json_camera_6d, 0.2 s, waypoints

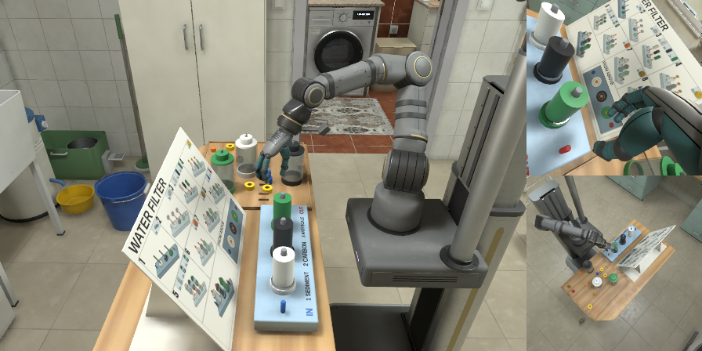R 27 -2 989, 1 84 54, -83 30 -46, 39, tips 13 15 104, 20 66 105, 5 66 105. Base. Camera 684, 0 -84 -55
{"arm": {"position": [0.027, -0.002, 0.989], "rotation": [0.552, 0.447, -0.704, -0.834, 0.304, -0.461], "gripper": 0.039, "thumb": [0.013, 0.015, 0.104], "index": [0.020, 0.066, 0.105], "middle": [0.005, 0.066, 0.105]}, "base": [0.000, 0.000, 0.000]}

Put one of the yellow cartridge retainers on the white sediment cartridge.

{"arm": {"position": [0.017, -0.008, 1.018], "rotation": [0.342, 0.509, -0.790, -0.940, 0.189, -0.285], "gripper": 0.029, "thumb": [0.013, 0.018, 0.104], "index": [0.020, 0.063, 0.105], "middle": [0.005, 0.064, 0.105]}, "base": [0.000, 0.000, 0.000]}
